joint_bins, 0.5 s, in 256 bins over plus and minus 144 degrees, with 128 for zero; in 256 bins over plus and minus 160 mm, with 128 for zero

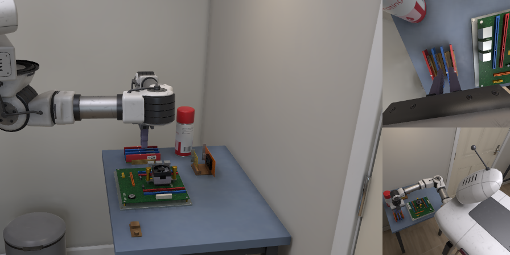R joints 29 93 -95 108 -89 84 92, 679 200 68, 0 0 -100, -23 -97 0, 13. Torso joints 613. Base. Camera 99 -1207 725, 44 82 -36, 89 -46 6

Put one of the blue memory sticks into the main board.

128 127 126 128 126 127 130 31 128 128 128 128
